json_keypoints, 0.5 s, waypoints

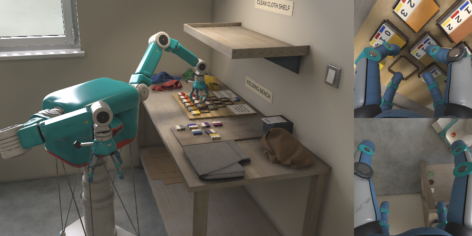R 418 -317 956, 0 1 -100, 0 100 1, 126, tips 0 -73 123, 72 0 123, 0 72 123, -72 0 123. L 168 704 873, 0 0 -100, -74 68 0, 53, tips 0 33 123, 33 0 123, 0 -33 123, -33 0 123. Base. Camera 1274 -1111 1623, -53 76 -38, 82 58 1
{"right": {"points": [418.1, -318.6, 1076.2, 418.5, -390.5, 955.6, 418.5, -244.4, 956.9], "thumb": [0.0, -72.6, 123.2], "index": [72.4, 0.0, 123.3], "middle": [0.0, 72.4, 123.3], "ring": [-72.4, 0.0, 123.3]}, "left": {"points": [167.5, 703.9, 992.7, 141.1, 729.1, 872.7, 194.9, 679.7, 872.7], "thumb": [0.0, 33.2, 123.2], "index": [33.5, 0.0, 123.4], "middle": [0.0, -33.3, 123.3], "ring": [-33.1, 0.0, 123.0]}, "base": [0.0, 0.0, 0.000]}

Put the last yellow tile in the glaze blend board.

{"right": {"points": [418.2, -318.7, 1076.2, 418.5, -390.5, 955.5, 418.6, -244.4, 957.0]}, "left": {"points": [301.1, 563.1, 993.5, 275.2, 588.1, 873.4, 328.4, 538.2, 873.7], "thumb": [0.0, 33.5, 123.2], "index": [33.3, 0.0, 123.4], "middle": [0.0, -33.8, 123.3], "ring": [-33.4, 0.0, 123.0]}, "base": [-0.1, 0.0, 0.000]}
